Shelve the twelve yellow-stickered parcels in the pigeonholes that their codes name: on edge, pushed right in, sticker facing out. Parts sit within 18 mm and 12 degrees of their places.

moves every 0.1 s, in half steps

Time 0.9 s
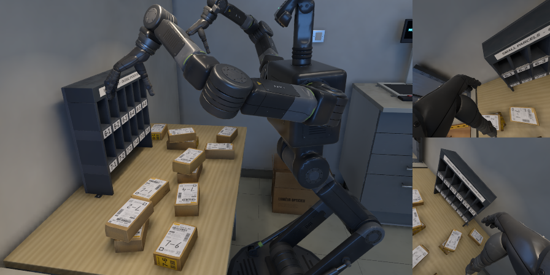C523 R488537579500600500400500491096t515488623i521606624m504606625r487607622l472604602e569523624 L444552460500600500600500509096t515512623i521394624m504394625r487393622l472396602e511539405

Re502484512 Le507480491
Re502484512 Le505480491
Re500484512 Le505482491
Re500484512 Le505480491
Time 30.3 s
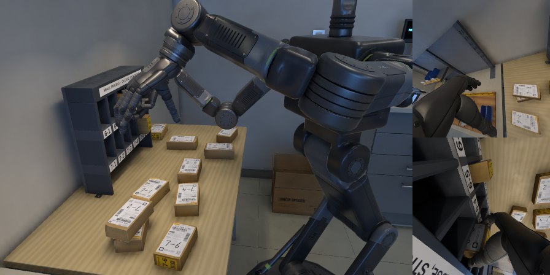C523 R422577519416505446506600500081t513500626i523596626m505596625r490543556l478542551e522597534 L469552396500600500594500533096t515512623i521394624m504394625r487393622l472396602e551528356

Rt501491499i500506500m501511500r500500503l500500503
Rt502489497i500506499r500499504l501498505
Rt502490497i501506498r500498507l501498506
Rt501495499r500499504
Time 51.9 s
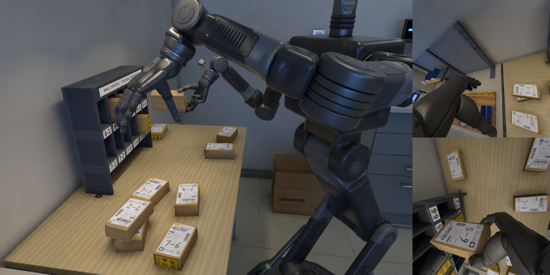C523 R471582550416517448505597524077t515502625i523595626m506594625r490542556l478542551e568601567 L469552396500600500594500533096t515512623i521394624m504394625r487393622l472396602e551528356

R443456483453502510500t500521500r500501500
R463478493471500506500
R481488496486500504500
R496494499496500503500
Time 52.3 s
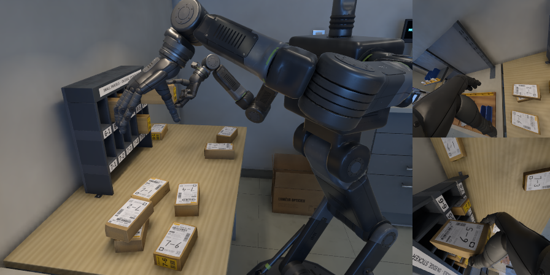C523 R462575548415501447501600500077t516502625i523595626m506594625r490543556l478542551e559602564 L469552396500600500594500533096t515512623i521394624m504394625r487393622l472396602e551528356

hold
hold
Rt499521500
hold
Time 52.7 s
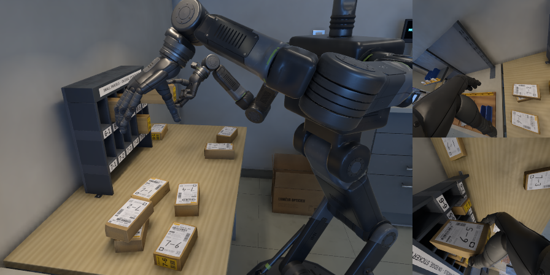C523 R462575548415500447500600500077t515502625i523595626m506594625r490543556l478542551e559602564 L469552396500600500594500533096t515512623i521394624m504394625r487393622l472396602e551528356

R500498500
R496496501502498500500
R486494502502496500500
R472494504502496500500
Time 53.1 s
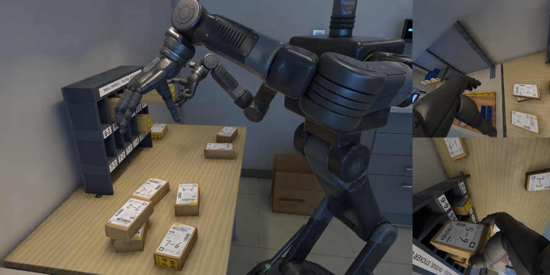C523 R460575548416501445501600501077t515502625i523595626m506594625r490543556l478542551e557601564 L469552396500600500594500533096t515512623i521394624m504394625r487393622l472396602e551528356

R461496507502496500500
R451496508502498500500
R447498509
R445500509
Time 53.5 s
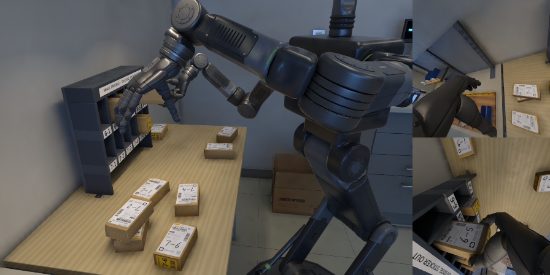C523 R449575550417502444501600502077t515502625i523595626m506594625r490543556l478542551e550597567 L469552396500600500594500533096t515512623i521394624m504394625r487393622l472396602e551528356

R443500509
R443500511
R447500511
R457500508
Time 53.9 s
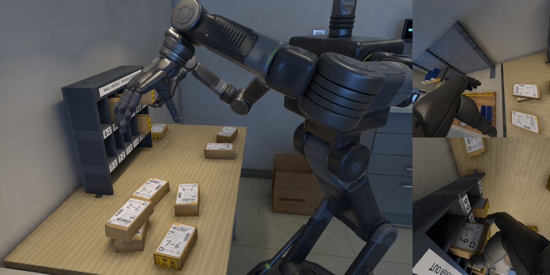C523 R437576553417502444501600502077t515502625i523595626m506594625r490543556l478542551e542593567 L469552396500600500594500533096t515512623i521394624m504394625r487393622l472396602e551528356

R468500504
R480498503
R488496504
R496496501
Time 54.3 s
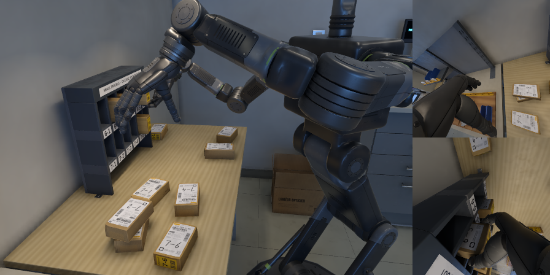C523 R432577554417502444501600502077t515502625i523595626m506594625r490543556l478542551e538590567 L469552396500600500594500533096t515512623i521394624m504394625r487393622l472396602e551528356

R500496498
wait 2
R502498500t499518500i500492501m500490500
R504500499t500508500i500497500m500496500
Rt500499500i500501500m500501500
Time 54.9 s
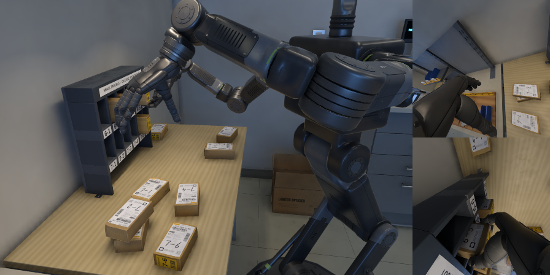C523 R432577554417502444501600502078t514502625i523595626m506595625r490543556l478542551e538590567 L469552396500600500594500533096t515512623i521394624m504394625r487393622l472396602e551528356

R504500497i500501500m500501500
R504500497t500499500i500501500m500501500
R506500497t500499500i500502500m500502500
R512500496t500496500i500501501m500504500
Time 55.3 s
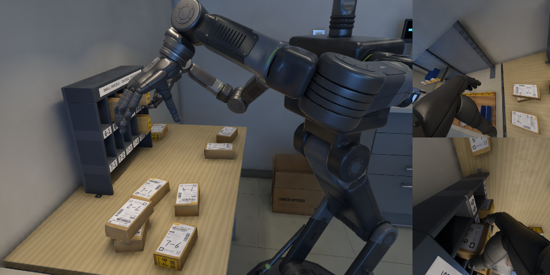C523 R432577554417502444501600502084t515498624i523597625m506597625r490543556l478542551e538591567 L469552396500600500594500533096t515512623i521394624m504394625r487393622l472396602e551528356

R520498497t500489498i500505500m500510500r500500503l500499501
R536494497502498500500t500488498i500506499r500498506l501498505
R556494495504494499500t500493499i500506499r500496505l500498504
R575498486514484498500t500499500r500498505l501498506
